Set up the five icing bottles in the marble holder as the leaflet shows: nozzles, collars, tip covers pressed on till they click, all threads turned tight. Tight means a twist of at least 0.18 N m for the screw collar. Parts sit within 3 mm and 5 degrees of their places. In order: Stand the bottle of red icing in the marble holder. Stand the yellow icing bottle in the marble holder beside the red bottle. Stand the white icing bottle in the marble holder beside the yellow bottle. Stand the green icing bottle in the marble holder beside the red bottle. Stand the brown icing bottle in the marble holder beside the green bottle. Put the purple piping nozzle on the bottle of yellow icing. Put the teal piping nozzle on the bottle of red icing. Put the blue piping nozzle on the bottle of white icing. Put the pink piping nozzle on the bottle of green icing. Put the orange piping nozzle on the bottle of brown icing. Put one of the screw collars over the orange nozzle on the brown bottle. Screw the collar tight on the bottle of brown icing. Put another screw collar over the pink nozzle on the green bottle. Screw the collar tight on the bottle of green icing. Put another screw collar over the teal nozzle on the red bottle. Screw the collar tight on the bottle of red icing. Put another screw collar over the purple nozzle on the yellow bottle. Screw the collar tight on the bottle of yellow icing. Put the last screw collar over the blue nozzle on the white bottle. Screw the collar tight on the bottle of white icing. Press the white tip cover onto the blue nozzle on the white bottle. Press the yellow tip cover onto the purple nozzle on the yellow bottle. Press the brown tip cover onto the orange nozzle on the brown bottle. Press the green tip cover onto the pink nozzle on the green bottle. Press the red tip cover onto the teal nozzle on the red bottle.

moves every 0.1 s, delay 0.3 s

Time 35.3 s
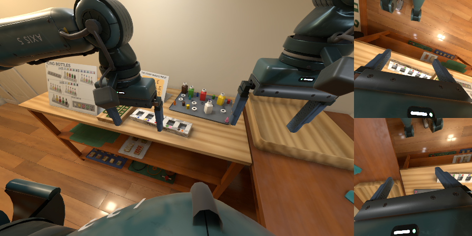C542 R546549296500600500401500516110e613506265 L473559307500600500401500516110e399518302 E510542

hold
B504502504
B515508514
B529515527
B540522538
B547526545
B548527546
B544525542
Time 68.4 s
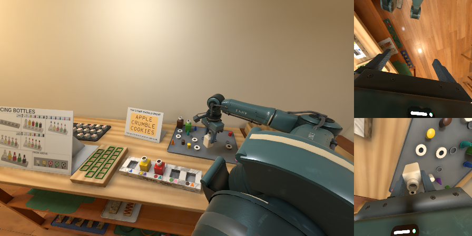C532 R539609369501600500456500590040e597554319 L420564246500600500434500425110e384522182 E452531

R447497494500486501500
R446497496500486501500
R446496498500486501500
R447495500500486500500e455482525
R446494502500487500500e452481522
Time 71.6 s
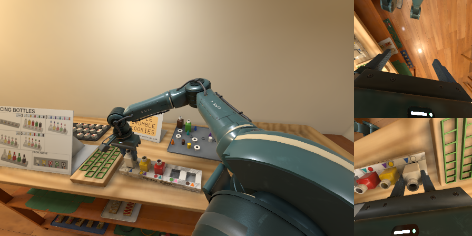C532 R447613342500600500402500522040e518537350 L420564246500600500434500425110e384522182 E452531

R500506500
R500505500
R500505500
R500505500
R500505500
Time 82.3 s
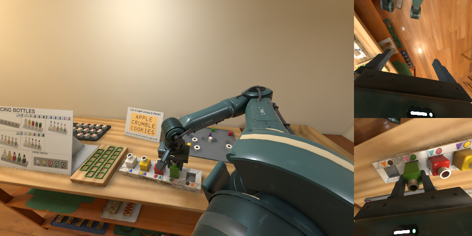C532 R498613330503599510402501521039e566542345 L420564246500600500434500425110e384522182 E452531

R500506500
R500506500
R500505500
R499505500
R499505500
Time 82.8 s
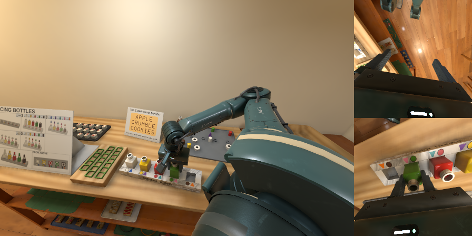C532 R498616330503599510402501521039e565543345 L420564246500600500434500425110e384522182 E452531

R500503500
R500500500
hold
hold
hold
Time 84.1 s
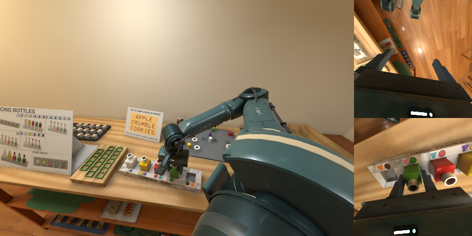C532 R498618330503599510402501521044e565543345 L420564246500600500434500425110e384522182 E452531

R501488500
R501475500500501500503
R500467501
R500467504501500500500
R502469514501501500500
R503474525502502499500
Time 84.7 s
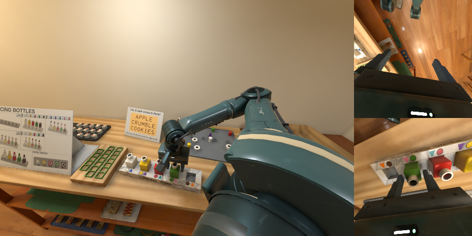C532 R498613330503599510402501522052e566542345 L420564246500600500434500425110e384522182 E452531

R504478539503503499500
R504483549504503499500
R505488555505503499500
R505494556505504498500
R505498557505504498500
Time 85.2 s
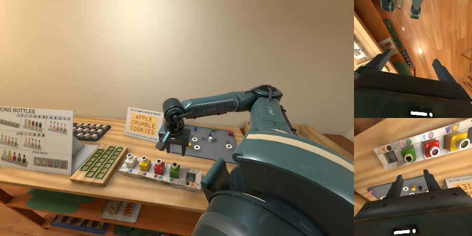C532 R499598340504599513403500524054e571541342 L420564246500600500434500425110e384522182 E452531

R505501558505504499500e493496503
R505503557505504499500e492495504
R505503557505504498500e488496506
R505503557505503498500e483497508
R504502558505503498500e481495508
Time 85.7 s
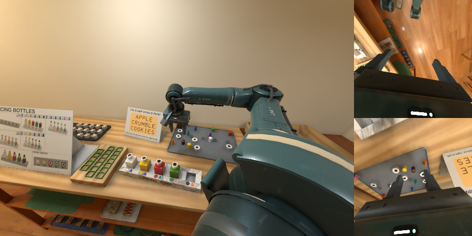C532 R501595370507598520405500531054e570540343 L420564246500600500434500425110e384522182 E452531

R505502557505504498500
R504502556505504499500
R504505555505503499500
R504507553505503498500
R503510544505503498500
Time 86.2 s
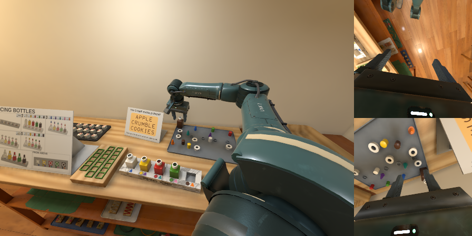C532 R504596401512596527407501538054e561538347 L420564246500600500434500425110e384522182 E452531

R501512535504502499500
R501515522503501499500
R500516512
R499511504
R499504501
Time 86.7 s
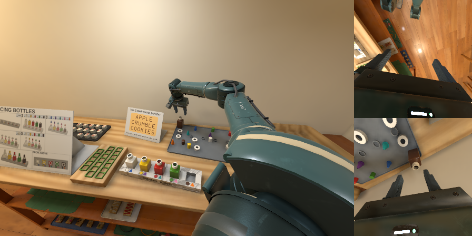C532 R507600426517593533410501543054e545539351 L420564246500600500434500425110e384522182 E452531

hold
hold
R498510500
R497520500
R498528500
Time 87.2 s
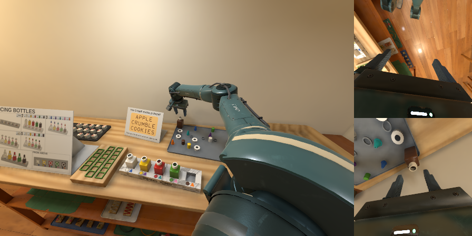C532 R507604429517592534410501544054e542541351 L420564246500600500434500425110e384522182 E452531

R499530500
R500525500
R500518500
R500510500
R500504500
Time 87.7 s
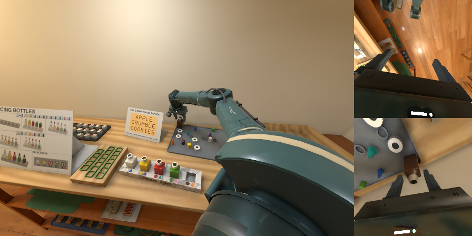C532 R506616429517592534410501543054e539546352 L420564246500600500434500425110e384522182 E452531

R500501500
hold
hold
R500500500500500500460
R500500500500500500460
R500500500500500500460
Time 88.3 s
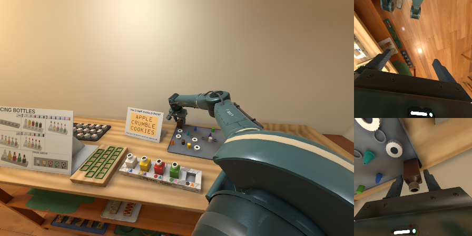C532 R506620429517592534410501543054e538548352 L420564246500600500434500425110e384522182 E452531

R500500500500500500460
hold
hold
R501489499500501500500
R502478496500502500500
R505472487500505500500
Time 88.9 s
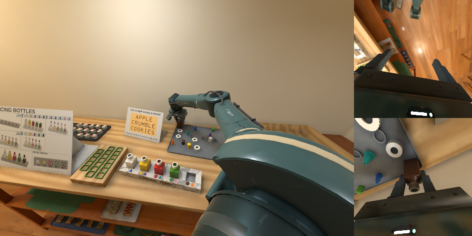C532 R506620429517592534410501543040e538548352 L420564246500600500434500425110e384522182 E452531

R509474477500509500500e525481496
R513477465500513500500e533485494
R515482455499517500500e536490491
R516487450499519500500
R515493449499520500500
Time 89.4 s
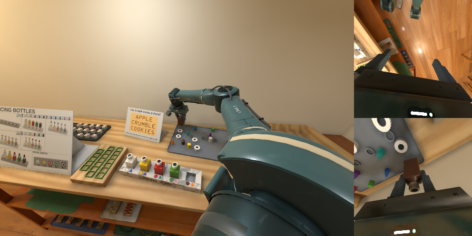C532 R507611425519592533412501548039e545542351 L420564246500600500434500425110e384522182 E452531

R512496449500520500500
R511497449500520499500
R509497448499520499500
R507496448499520500500
R505495447499520500500
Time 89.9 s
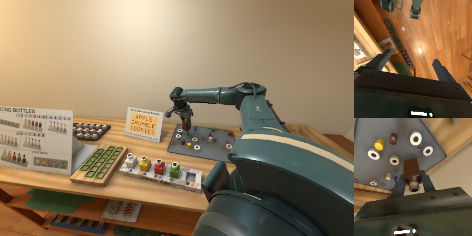C532 R515604401528593526432500573039e563540346 L420564246500600500434500425110e384522182 E452531

R504494447499520500500
R502495447500520500500
R500497447500520500500
R498500447499519500500
R497502446499519500500
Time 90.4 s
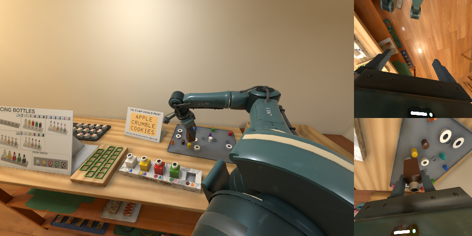C532 R519602373535593515462500593039e571542343 L420564246500600500434500425110e384522182 E452531

R495504446499520499500e495495502
R493506448499520500500e490496505
R492508455499517500500e490498505
R494512462499514500500
R495514475499509500500
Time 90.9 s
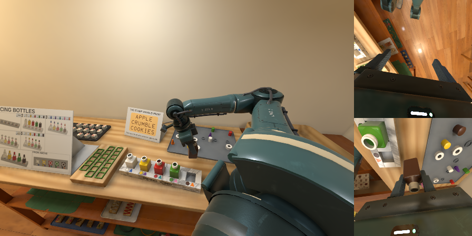C532 R518601342538593501500499600039e571542342 L420564246500600500434500425110e384522182 E452531

R497515486499505500500
R498510494
hold
R500500500
hold
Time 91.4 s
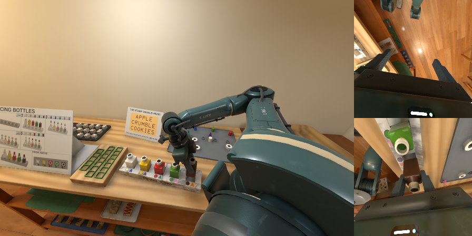C532 R515608326537592492521500598039e567542345 L420563246500600500434500425110e384522182 E452531

hold
R501501500
R501503500
R500504500
R500505500
R500506500
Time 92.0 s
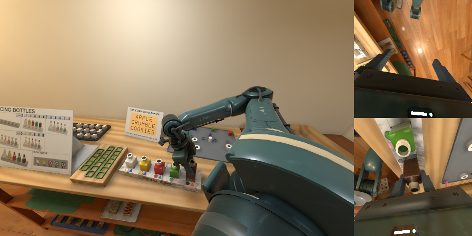C532 R515609325537593492522500598039e567542345 L420563246500600500434500425110e384522182 E452531

R500506500
R500505500
R500505500
R500505500
R499506500
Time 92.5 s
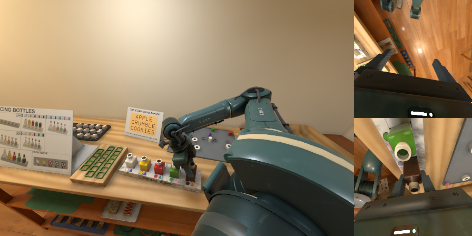C532 R515612325537593492522500598039e566543345 L420563246500600500434500425110e384522182 E452531

R499506500
R500505500
R500505500
R500505500
R500505500
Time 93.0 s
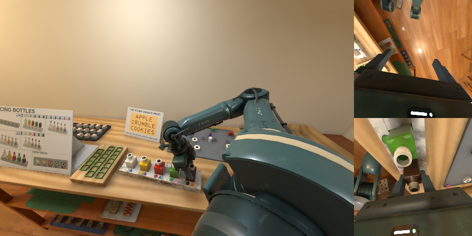C532 R515615325537592492522500598039e565543345 L420563246500600500434500425110e384522182 E452531

R500505500
hold
R500500500
hold
hold
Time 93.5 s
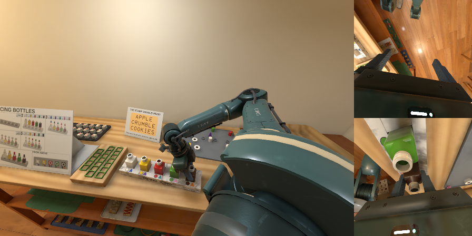C532 R515617325537592492522500598039e564544346 L420563246500600500434500425110e384522182 E452532

hold
hold
hold
R500500500500500500512
hold
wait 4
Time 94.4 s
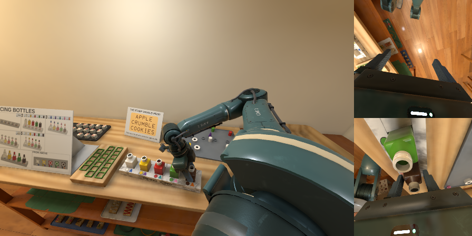C532 R515617325537592492522500598051e564544346 L420563246500600500434500425110e384522182 E452531

R500488500
R500476500500500500477
R501469501
R502467503500498500500
R506470511501493501500
R511474521501487503500
R518479534500480505500
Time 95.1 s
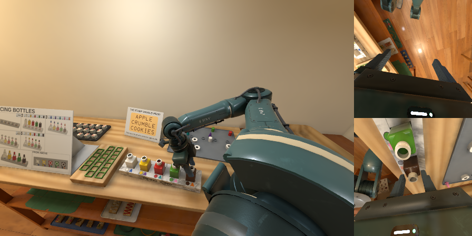C532 R516609326537593492522500598037e567543344 L420563246500600500434500425110e384522182 E452531

R523483545500474506500
R526489550499470507500
R527496553499468507500
R527508554498467507500e525514474
R527517554497467506500e520514478
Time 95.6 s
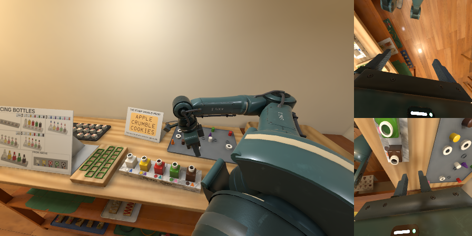C532 R522596339531595502493500600028e580544337 L420563246500600500434500425110e384522182 E452531

R527521553497467506500
R527520553496467506500
R527514551495467505500
R527509551495467505523
R525511547495470504500
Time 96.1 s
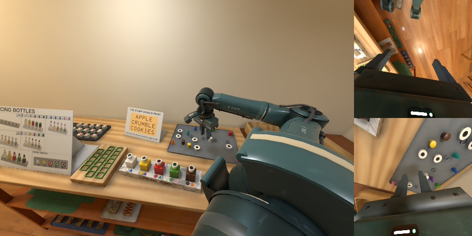C532 R536600367513599510438501579028e593551324 L420564246500600500434500425110e384522182 E452531

R522515543495473503500
R517519534496478501491
R512521524498485501500
R506521513499492500500
R502519506500497500500
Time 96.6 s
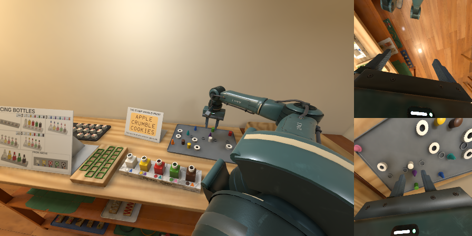C532 R550607393501600502406500533046e589549328 L420564246500600500434500425110e384522182 E452531

R500512502
hold
hold
hold
R500507500500499500500
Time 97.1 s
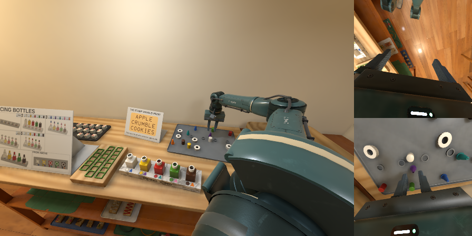C532 R554617399500600500402500519028e584547333 L420564246500600500434500425110e384522182 E452531

R500514501
R500520501
R500521500
R500517500
R500512500
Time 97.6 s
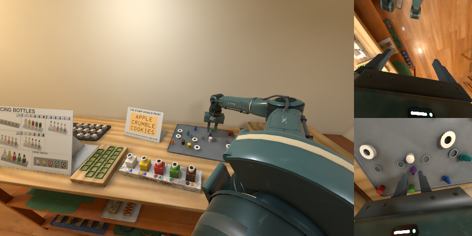C532 R554621400500600500402500518028e584547334 L420564246500600500434500425110e384522182 E452531

R500507500
R499504500
hold
hold
hold
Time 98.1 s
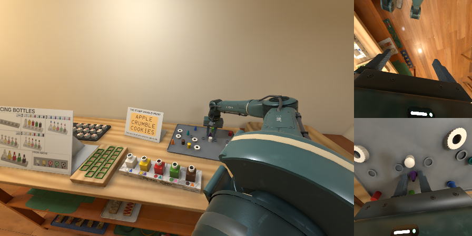C532 R554628399500600500402500518028e582547335 L420564246500600500434500425110e384522182 E452531

R500500500500500500472
hold
hold
hold
hold
hold
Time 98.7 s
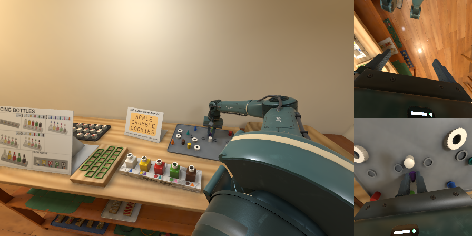C532 R554628399500600500402500518015e582547335 L420564246500600500434500425110e384522182 E452531

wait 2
R500487499
R497474498
R489464492
R479461485
R468466478
R461474473
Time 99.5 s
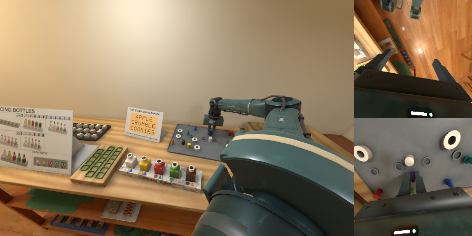C532 R553623399500600500402500518014e583547334 L420564246500600500434500425110e384522182 E452532

R457484470499501500500
R454490469
R453493468
R453491468500500500500
R454487469500501500500
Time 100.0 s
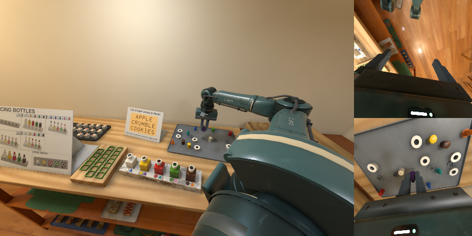C532 R539608389500600500402500519014e586547332 L420564246500600500434500425110e384522182 E452531

R456483470e481491514 Le500501500
R456481470e477487515
R455480470
R455484469
R455487469
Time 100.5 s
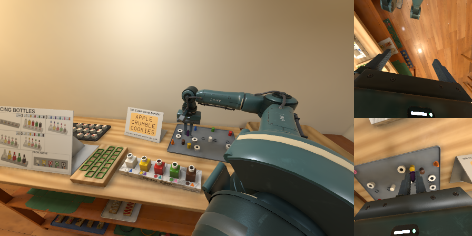C532 R512601370501600500402501520014e578544338 L420564246500600500434500425110e384522182 E452531

R454493469499501500500
R453498468e458486514
R454503469e456485511
R456506470500500501500
R462508474
